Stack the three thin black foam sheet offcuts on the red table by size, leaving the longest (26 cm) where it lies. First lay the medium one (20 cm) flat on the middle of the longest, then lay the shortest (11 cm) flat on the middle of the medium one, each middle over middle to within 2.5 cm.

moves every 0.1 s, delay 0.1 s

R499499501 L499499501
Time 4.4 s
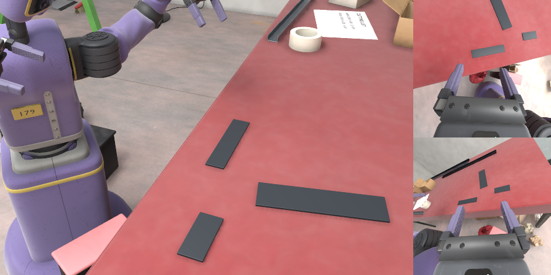C536 R429583410595529489480531407068e358612391 L504592494546573450436488424068e459604540

L500501498500501500500
L500505494500504499500
L502509489500508499500
L503513484501511499500
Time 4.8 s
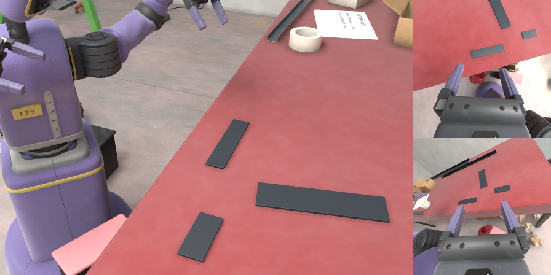C536 R429583410595529489480531407068e359612391 L505595491544573447431489428068e460605539

L504517481501513499500
L505521479500516498500
L504523479500517498500
L504522479500517498500
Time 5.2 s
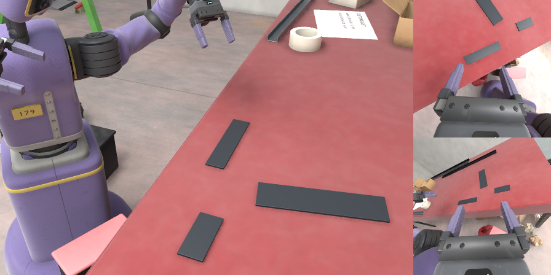C536 R429583410595529489480531407068e359612391 L508604482532572439416491446068e465611537

L504523481500518498500
L504524482501518498500
L503524482500518498500
L503524483500518498500
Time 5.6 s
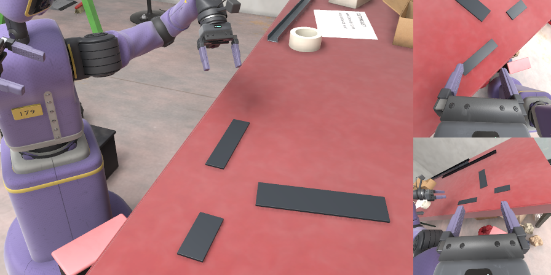C536 R429583410595529489480531407068e358612391 L510615473516572432405494471068e468615535

L503524485500517497500e511507492
Re502502500 L503525486499517497500e511508491
L503527486499518498500
L502528487500518498500
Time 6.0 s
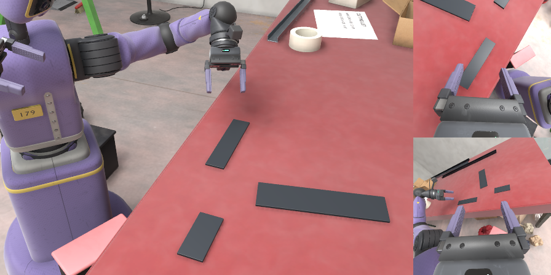C536 R429583410595529489480531407068e359612391 L512627466500571430400497498068e473618531

L501529488500517498500
L502529490499516498500
L501527493499513499500
L500524495500508499500e507504492
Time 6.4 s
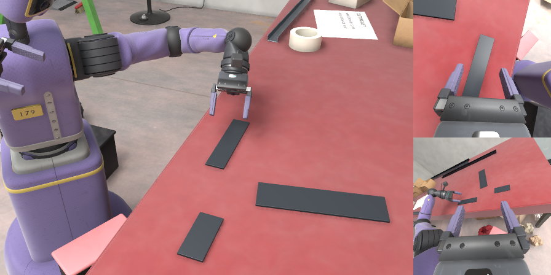C536 R429583410595529489480531407068e359612391 L513641461484571431402499522068e477618527

L500520498500504499500
L500515499
L499508500
L499502501
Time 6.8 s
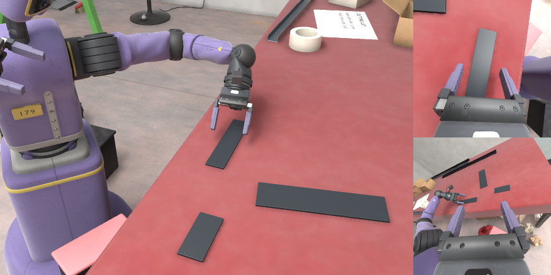C536 R429583410595529489480531407068e359612391 L514648460482571431403500525068e477620527

hold
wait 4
L498498500
hold
hold
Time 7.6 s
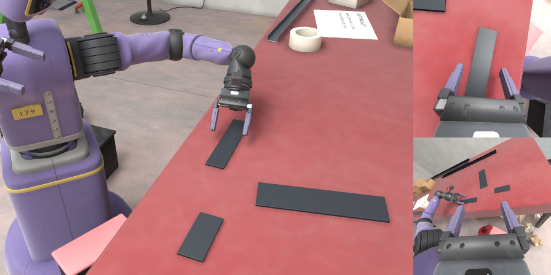C536 R429583410595529489480531407068e359612391 L513648460482571432403500525068e477620527

hold
L500500501
L501502501
L501503500
L501504500
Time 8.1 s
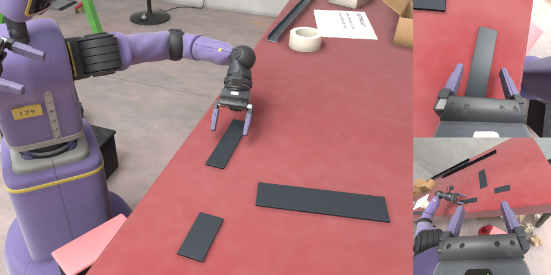C536 R429583410595529489480531407068e359612391 L514649460482571432403500525068e477620527

L500504501
L500504501
L499504500
L499504500
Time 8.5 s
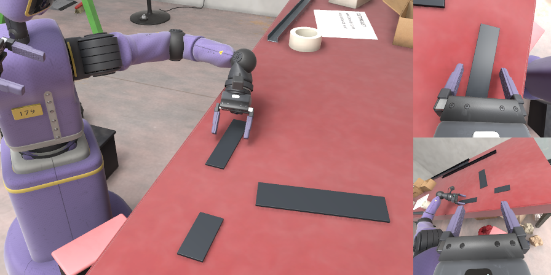C536 R429583410595529489480531407068e359612391 L514651460482571432403500525068e477620526

L499504501
L499503501
L499502500
L499502500
